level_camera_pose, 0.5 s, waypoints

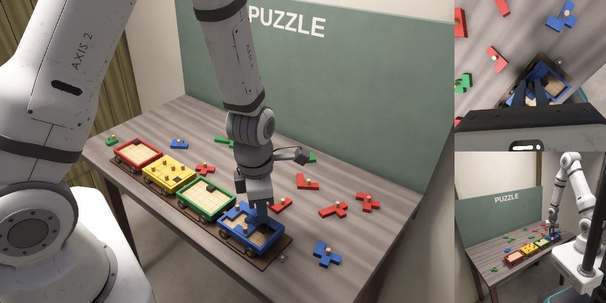R 56 531 513, 12 99 1, 3 0 -100, 16. Base. Camera 589, -2 58 81, 100 3 0
R514633378512599501503500400016 B500500500

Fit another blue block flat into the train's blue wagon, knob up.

R515627377511599500503500400016
